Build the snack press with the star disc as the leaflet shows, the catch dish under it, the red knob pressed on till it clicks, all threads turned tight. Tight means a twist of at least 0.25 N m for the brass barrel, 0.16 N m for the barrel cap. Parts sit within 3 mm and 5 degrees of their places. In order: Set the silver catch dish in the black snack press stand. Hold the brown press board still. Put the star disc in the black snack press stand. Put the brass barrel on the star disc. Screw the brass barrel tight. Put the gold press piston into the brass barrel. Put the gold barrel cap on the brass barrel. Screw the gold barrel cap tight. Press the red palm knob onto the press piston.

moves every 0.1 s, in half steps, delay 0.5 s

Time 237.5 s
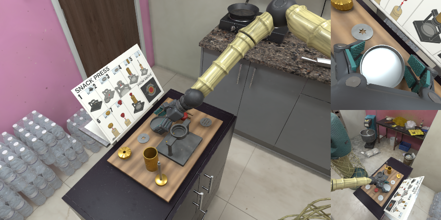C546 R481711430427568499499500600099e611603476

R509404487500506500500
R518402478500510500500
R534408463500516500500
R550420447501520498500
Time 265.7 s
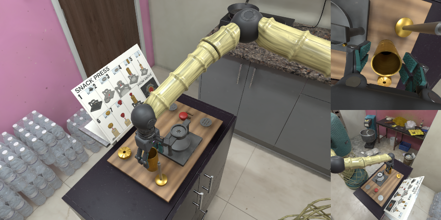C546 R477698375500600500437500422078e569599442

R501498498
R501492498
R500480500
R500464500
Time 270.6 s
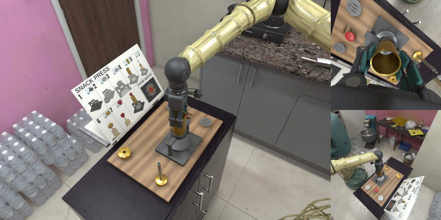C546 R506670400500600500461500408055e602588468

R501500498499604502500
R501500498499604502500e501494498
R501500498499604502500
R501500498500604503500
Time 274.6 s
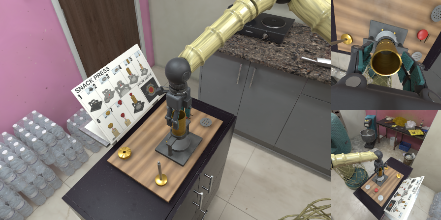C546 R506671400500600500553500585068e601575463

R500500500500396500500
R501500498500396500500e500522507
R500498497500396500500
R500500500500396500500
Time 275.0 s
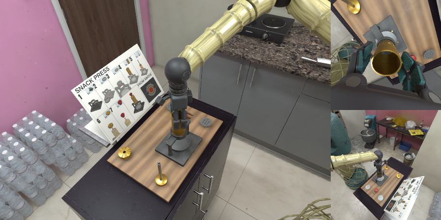C546 R506671400500600500479500598068e602578465

R500500500500396500500
R501500498500396500500
R501498498500398500500
R501498498500396500500
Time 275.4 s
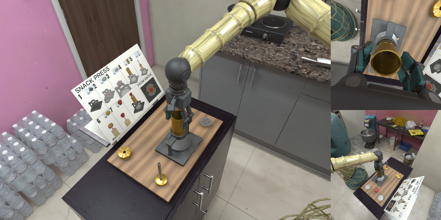C546 R506671400500600500416500554068e602582466

R500500500500396500500e501518506
R500500500500396500500
R498500499500396500500
R500500497500402500476
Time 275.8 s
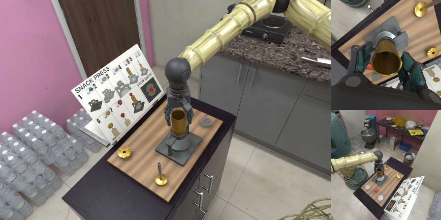C546 R506671400500600500402500480068e602585467

R502500497500436500500
R501498498
R500498500500496500500
R500498500500504500500
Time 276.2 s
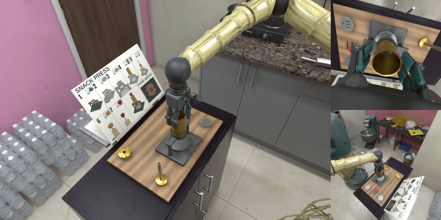C546 R506671400500600500444500417068e603588468

R500500500500538500500
R500500500500578500500e501494498
R501500498500600500500
R500500500500606500500
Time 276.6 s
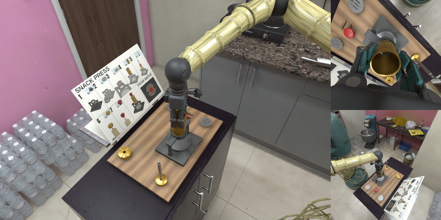C546 R506671400500600500480500402056e603589469

R500500500500604500500e500490497
R500500500500604500500
R502500501500604500500
R503500500500604500500e500490497
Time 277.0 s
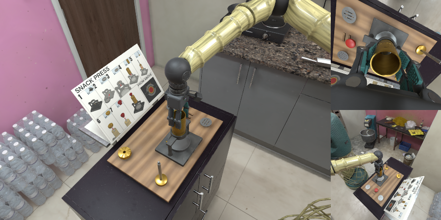C546 R506671400500600500445499417055e603588468

R503500500500604500500
R503500500500604500500
R503500500501604498500
R503500500501604498500
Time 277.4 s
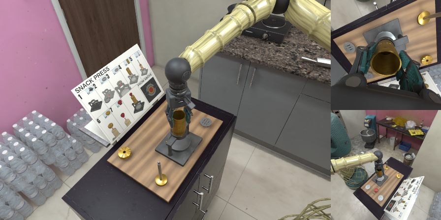C546 R506671400499600500402499480055e602586468

R503500500498604499500e500492497
R503500500498606499500
R503500500498604499500
R503500500498604499500
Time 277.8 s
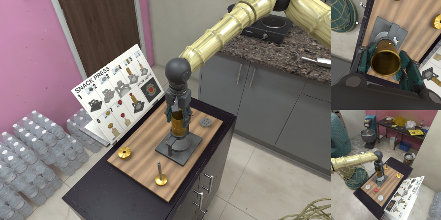C546 R506671400499600500416499555055e602583467

R503500500498604499500
R503500500498604499500e499488494
R501500498498604499500
R501500498498604499500
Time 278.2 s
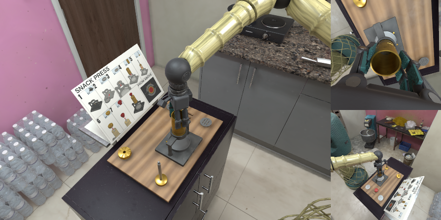C546 R506671400499600500479500598055e602580466

R502500497500604500500
R502500497500604500500
R502500497500604500500
R501500498500604500500e499482492
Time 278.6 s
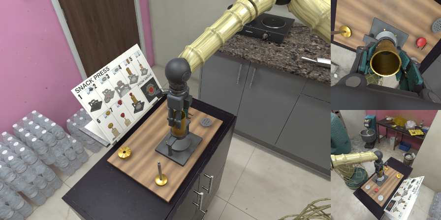C546 R506671400499600500554500584055e601576464

R501500498500604500500
R501500498500576500500
R501498498500534500500
hold
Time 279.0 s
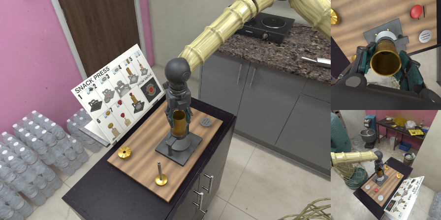C546 R506671400500600500597500522055e601571461

hold
R501498498500500500513
hold
hold
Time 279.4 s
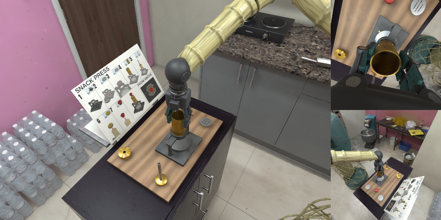C546 R506671400500600500592500461055e600567459

hold
R501500498500490500500
R501500498500452500500
R500500500500416500500
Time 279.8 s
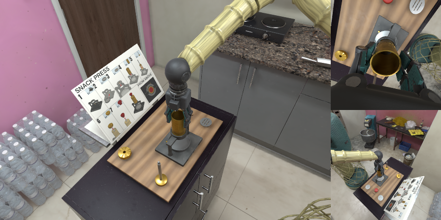C546 R506671400500600500592500460067e600567459

R500500500500400500500
R498500499500396500500e502528514
R500500497500396500500
R501500498500396500500
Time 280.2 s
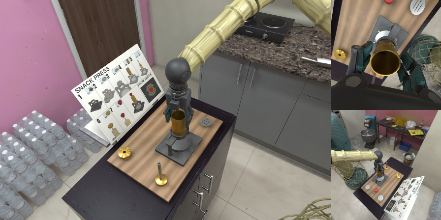C546 R506671400500600500594500467068e600567459

R501498498500396500500
R501500498500396500500
R498498499500396500500
R500500500500396500500e505522511
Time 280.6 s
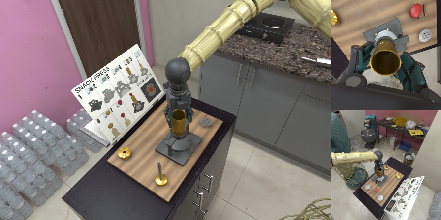C546 R506671400500600500592500539068e601572462

R500500500499396502500
R501500498500394500500
R501498498500396500500
R500500497500396500500
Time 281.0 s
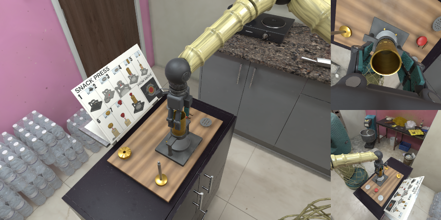C546 R506671400500600500537500593068e601576464

R500500500500396500500e501522508
R500498500500396500500
R500500500500396500500
R500500497499396502500
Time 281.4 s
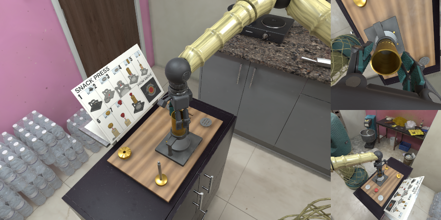C546 R506671400500600500461500592068e602580465

R500498497500396500500
R501498498502396501500
R500500500500398500500e503518507
R500500500500396500500
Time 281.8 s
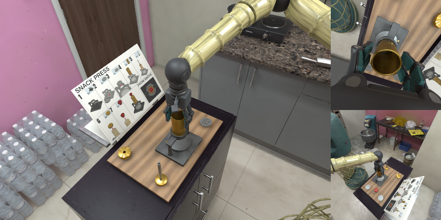C546 R506671400500600500408500538068e602583467

R500500500500406500476
R501500498500444500500
hold
R501500498
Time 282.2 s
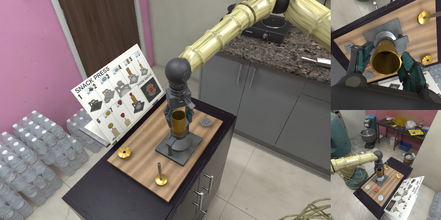C546 R506671400499600500407499462068e602585468

R501500498500510500500
R501500498500548500500
R501500498500586500500
R501500498500602500500
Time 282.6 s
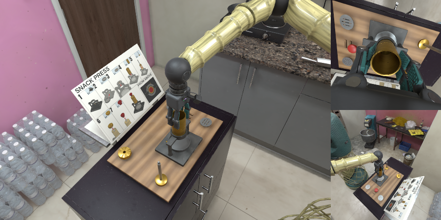C546 R506671400500600500440499420056e603588468

R501500498500604500500e500492497
R501500498500604500500
R503500500500604500500
R503500500500604500500
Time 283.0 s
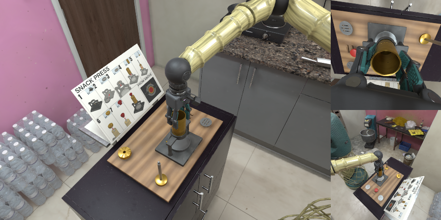C546 R506671400499600500423499436056e603588468

R503500500498606499500
R501500498498604499500e498492496
R501500498498604499500
R501500498500604497500
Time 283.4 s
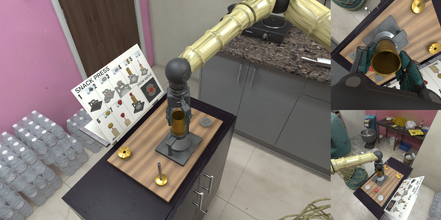C546 R506671400499600500400499508056e602585467

R503500500500604497500
R501500498498606499500
R501500498500604500500e499488494
R501500498498604499500
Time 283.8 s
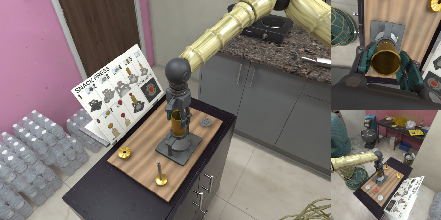C546 R506671400499600500435499576056e602582466

R501500498498604499500
R501500498500604500500
R501500498500604500500
R501500498500604500500e499484494
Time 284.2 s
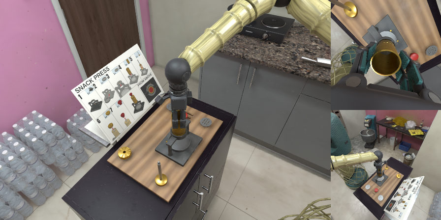C546 R506671400499600500507500600056e602578465

R501500498500604500500
R501500498500604500500
R501500498500604500500
R501500498500594500500
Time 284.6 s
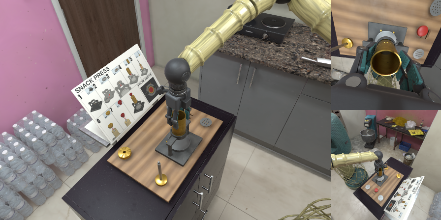C546 R506671400500600500575500566056e601575463

R501500498500558500500
hold
hold
R501500498500500500513
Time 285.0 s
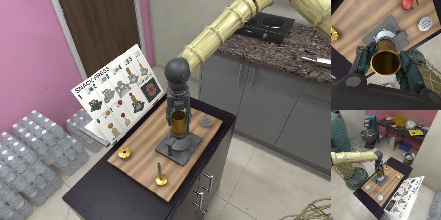C546 R506672400500600500600500494056e600570461

hold
hold
hold
hold
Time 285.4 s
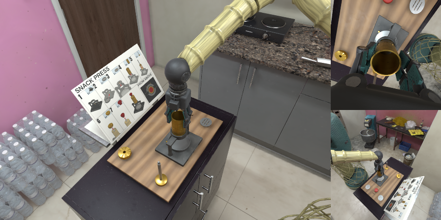C546 R506672400500600500592500460056e600567459

R501498498500478500500
R501498498500444500500
R500500500500418500500e504528515
R500500500500404500500
R500500500500398500500
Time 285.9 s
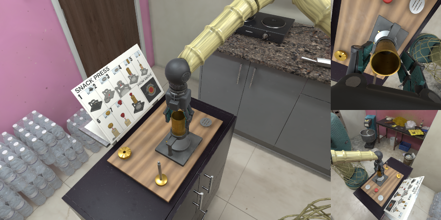C546 R506672400500600500591500460069e600567459

R500500497500396500500
R500500497500396500500
R500500497499396502500
R500500500499396502500
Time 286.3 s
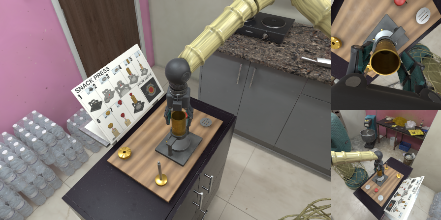C546 R506672400500600500600500495069e601570461

R500498500502396501500e503522510
R500500500502396501500
R501500498500396500500
R501498498500396500500
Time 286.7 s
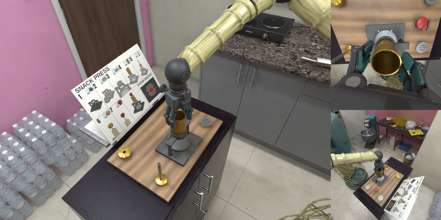C546 R506672400500600500575500566069e601574463

R501500498500398500500
R500500500500396500500
R498500499500396500500e500522507
R500498497500396500500
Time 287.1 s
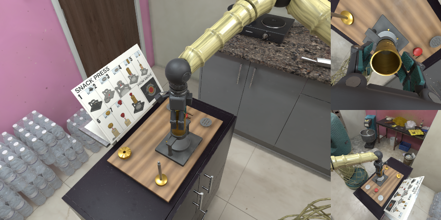C546 R506672400499600500507500600069e602579465

R501502498500396500500
R500500500500396500500
R500500500500396500500
R501498498500396500500
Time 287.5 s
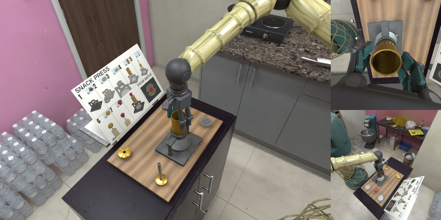C546 R506672400500600500435500576069e602582466

R501500498502396501500
R501500498502396501500e501518506
R501500498500404500500
R498500499500416500476
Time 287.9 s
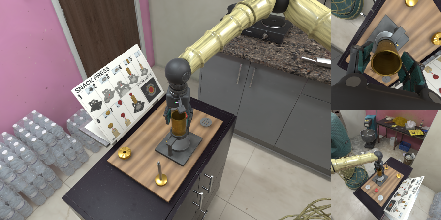C546 R506672400500600500400500508069e602585467

R500500500500448500500
R501498498500480500500
R501498498
R501498498500504500500
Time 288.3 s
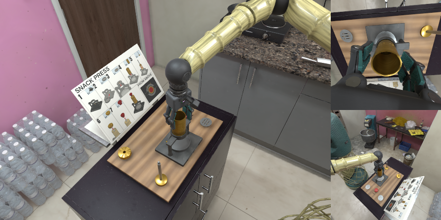C546 R506672400499600500423500436069e602588468

R501498498500538500500
R501498498500576500500
R501498498500596500500
R500498500500602500500e500492497
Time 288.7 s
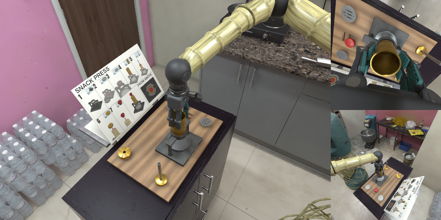C546 R506672400499600500455499411056e603589469

R500498500500604500500
R502498501500604500500
R503498500500604500500
R503498500500604500500
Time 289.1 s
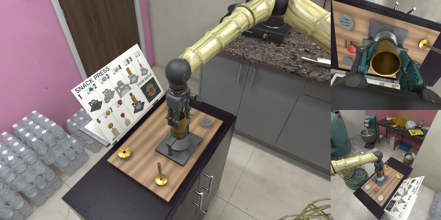C546 R506672400499600500432499426056e602588468

R503498500498606499500e500490497
R503498500498604499500
R503498500498604499500
R503498500500604497500
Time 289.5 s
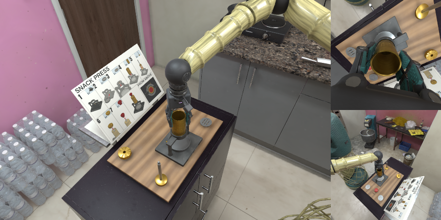C546 R506672400499600500400499494056e602586467

R503498500500604497500e499488494
R503498500498604499500
R503498500498604499500
R503498500498604499500
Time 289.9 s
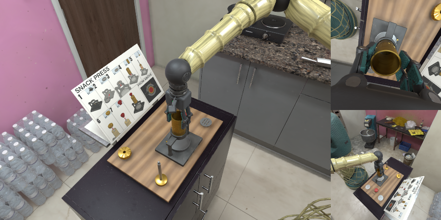C546 R506672400499600500425499566056e602583467

R503498500498604499500
R502498497498604499500e500490497
R502498497498604499500
R502498497497604500500
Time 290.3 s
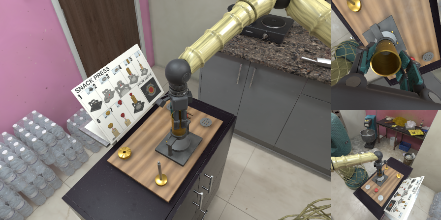C546 R506672400499600500493500600056e602580465

R502498497499604502500
R502498497500600500500
R502498497500588500500
R502498497500570500500
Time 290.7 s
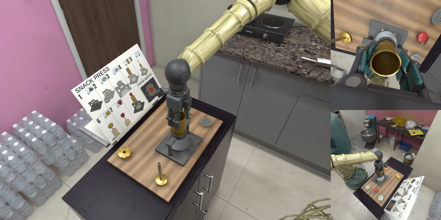C546 R506672400500600501565500576056e601576463

R502498497500556500500
R502498497500546500500
R501498498500532500500
R501498498500518500500
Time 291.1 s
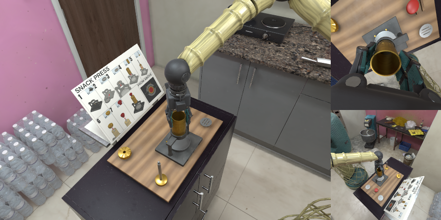C546 R506672400500600500600500510056e600571461

hold
hold
R501498498500506500520
hold
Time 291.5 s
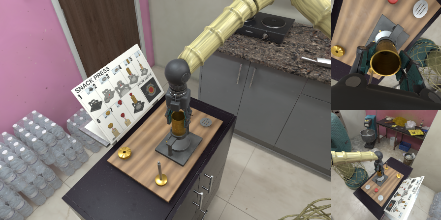C546 R506672400500600500594500467056e600568460

hold
R501500498500502500500
hold
hold
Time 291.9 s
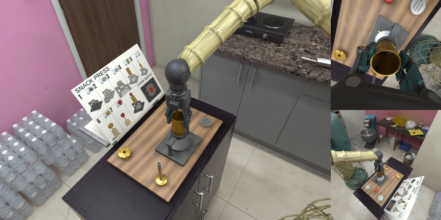C546 R506672400500600500592500462055e600568459

hold
R500494500
R498488499
R500472497e509496504
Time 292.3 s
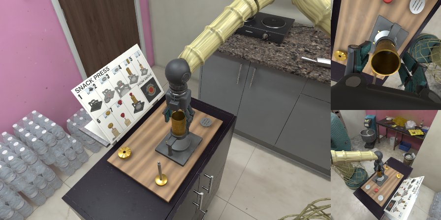C546 R506672400500600500592500460075e600567459

R501456496502498501496
R500440490504484505500
R496434478507468510492
R495448467513450517500
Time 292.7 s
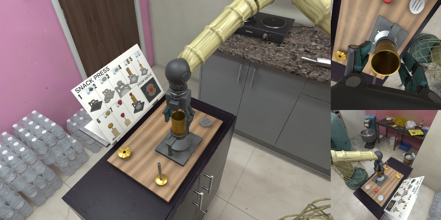C546 R506671400500600500592500460075e600567459

R492468460516438519493
R490480456519432521500
R490484456519432521495
R493492455519432521500e501496498
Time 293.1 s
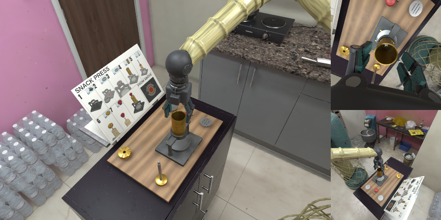C546 R506661399497600502594504467068e603564459

R493500455521432522497
R493508455522434524500
R491514454522436524500
R491522454524436525500
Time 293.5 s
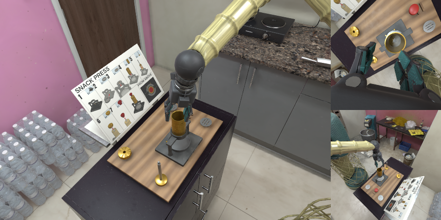C546 R504655390480598509597519514054e604559457

R491528454523434526497
R493534455525436527500
R493538455526438529500
R492544453526438529500e479544509
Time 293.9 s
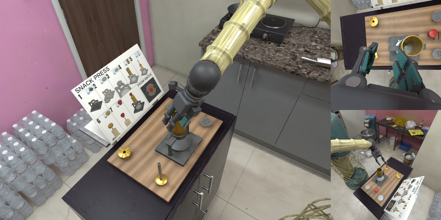C546 R502655381460591509574526562048e603558456

R492546453525442530500e478554514
R494544461522450528500e481554513
R496538468518458523500
R497524480511474515500
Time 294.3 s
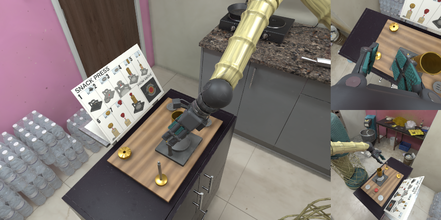C546 R500661371440580502531521593045e600560455

R499512492505488511500
R500504497501496506500
hold
R500500500500500500500
